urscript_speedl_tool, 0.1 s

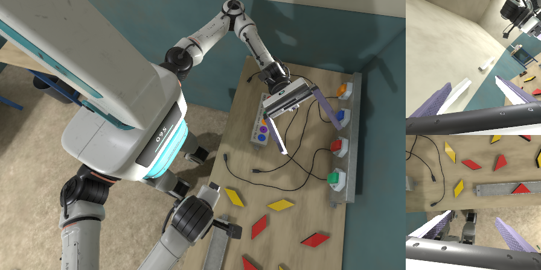R -48 623 -26, 0 100 0, -49 0 -87, 128. L 233 475 158, 16 -23 -96, -75 60 -27, 128. Base. Camera 861, -8 94 34, 100 8 0

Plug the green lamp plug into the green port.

speedl(in_tool([0.000, 0.000, 0.000, 0.00, 0.00, 0.00]), a=5) # right
rq_move(0) # right
speedl(in_tool([-0.260, -0.014, -0.022, 0.27, -1.16, -1.92]), a=5) # left
rq_move(0) # left
set_base([0.000, 0.000, 0.00])
